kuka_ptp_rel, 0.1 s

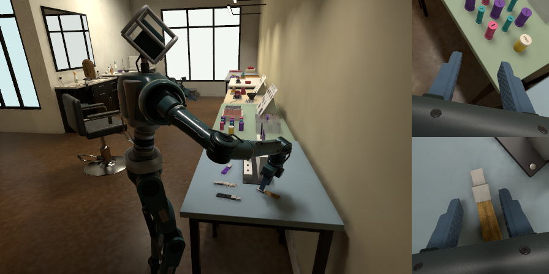R joints 44 62 -56 79 87 -83 -107, 432 -399 42, -13 24 -96, 89 45 -1, 44. L joints -13 49 33 134 37 -84 -150, 413 462 268, 74 27 -62, 34 -94 0, 44. Torso joints 499. Base. Camera -149 -1133 619, 36 86 -36, 92 -39 -2

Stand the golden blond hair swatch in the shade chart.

R: PTP_REL {A1 -0.16, A2 -0.25, A3 -0.07, A4 -0.22, A5 -0.15, A6 0.25, A7 -0.04}
